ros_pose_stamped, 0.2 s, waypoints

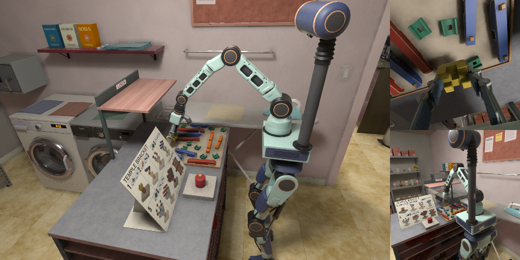R 645 -4 88, 30 -1 -95, 5 100 1, 55. Base. Camera 182 1160 844, 22 -84 -50, -97 -24 -3
pose: {position: {x: 0.6448, y: -0.0038, z: 0.0880}, orientation: {x: 0.024, y: 0.988, z: 0.000, w: 0.153}}
gripper: {position: 0.0546}
base: {forward: 0.0000, left: 0.0000, turn_left: 0.000}

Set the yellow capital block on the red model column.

pose: {position: {x: 0.6157, y: 0.0334, z: 0.1291}, orientation: {x: 0.019, y: 0.988, z: 0.001, w: 0.151}}
gripper: {position: 0.0458}
